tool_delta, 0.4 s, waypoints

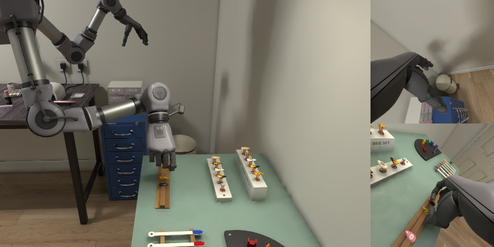R -47 476 707, -1 100 3, 24 4 -97, 8, tips 15 30 108, 22 62 110, 5 43 74, -11 40 66, -27 38 60. L -249 215 1418, 0 100 0, -87 0 -50, 96, tips 15 12 123, 26 -105 124, 5 -106 125, -16 -106 122, -40 -102 103. Base. Camera 1331, 1 42 91, 100 -2 0

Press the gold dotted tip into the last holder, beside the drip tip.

R476494514494499493499t500501500i500500500m500500499r500500500l500500500 L500500500 B500500500
